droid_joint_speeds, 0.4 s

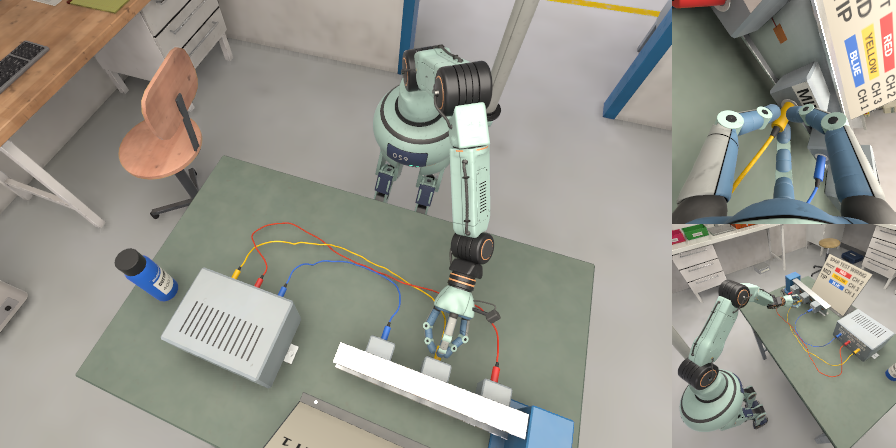R joints -27 46 87 49 -33 25, 716 266 77, 91 2 -42, 23 -86 45, 13, tips 0 -13 146, 9 7 145, -16 9 147. Torso joints 292. Base. Camera 955 168 1005, -43 -24 -87, -38 92 -7

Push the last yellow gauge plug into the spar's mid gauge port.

[0.00, -0.02, 0.01, 0.01, 0.00, -0.01, 0.85, 0.000, -0.014, 0.002, 0.006, 0.008, 0.000, -0.016, 0.010, 0.003, 0.000, 0.000, 0.000, 0.000]
